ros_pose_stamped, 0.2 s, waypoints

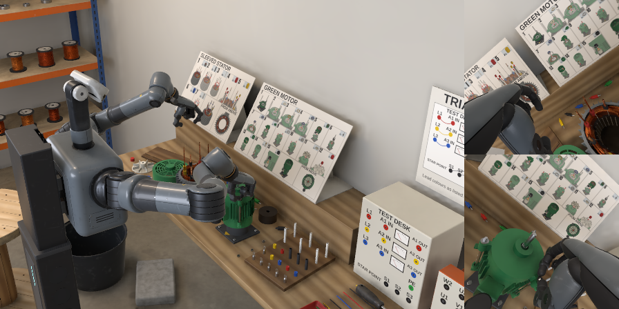R 524 -170 183, -1 -1 -100, 100 4 -1, 0, tips 17 34 107, 25 55 109, 6 45 65, -13 42 58. L 546 260 289, 0 0 -100, -99 -11 0, 28, tips 17 -16 108, 27 -78 109, 6 -44 75, -13 -40 66. Base. Camera -402 -1595 1292, 46 74 -48, 85 -53 0
right_pose: {position: {x: 0.5238, y: -0.1699, z: 0.1833}, orientation: {x: 0.693, y: 0.721, z: -0.006, w: 0.001}}
right_gripper: {position: 0.0000}
right_thumb: {thumb_x: 0.0167, thumb_y: 0.0339, thumb_z: 0.1075}
right_index: {index_x: 0.0246, index_y: 0.0550, index_z: 0.1094}
right_middle: {middle_x: 0.0056, middle_y: 0.0447, middle_z: 0.0649}
right_ring: {ring_x: -0.0134, ring_y: 0.0419, ring_z: 0.0577}
left_pose: {position: {x: 0.5461, y: 0.2598, z: 0.2892}, orientation: {x: 0.744, y: -0.668, z: -0.002, w: 0.002}}
left_gripper: {position: 0.0284}
left_thumb: {thumb_x: 0.0169, thumb_y: -0.0157, thumb_z: 0.1077}
left_index: {index_x: 0.0268, index_y: -0.0775, index_z: 0.1094}
left_middle: {middle_x: 0.0056, middle_y: -0.0437, middle_z: 0.0746}
left_ring: {ring_x: -0.0131, ring_y: -0.0405, ring_z: 0.0663}
base: {forward: 0.0000, left: 0.0000, turn_left: 0.000}

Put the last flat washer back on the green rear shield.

right_pose: {position: {x: 0.5236, y: -0.1701, z: 0.1833}, orientation: {x: 0.693, y: 0.721, z: -0.006, w: 0.001}}
right_thumb: {thumb_x: 0.0167, thumb_y: 0.0329, thumb_z: 0.1075}
right_index: {index_x: 0.0246, index_y: 0.0560, index_z: 0.1094}
right_middle: {middle_x: 0.0056, middle_y: 0.0447, middle_z: 0.0648}
right_ring: {ring_x: -0.0133, ring_y: 0.0419, ring_z: 0.0576}
left_pose: {position: {x: 0.5462, y: 0.2597, z: 0.2892}, orientation: {x: 0.744, y: -0.668, z: -0.002, w: 0.002}}
left_gripper: {position: 0.0286}
left_thumb: {thumb_x: 0.0170, thumb_y: -0.0157, thumb_z: 0.1077}
left_index: {index_x: 0.0269, index_y: -0.0779, index_z: 0.1093}
left_middle: {middle_x: 0.0056, middle_y: -0.0439, middle_z: 0.0744}
left_ring: {ring_x: -0.0133, ring_y: -0.0406, ring_z: 0.0660}
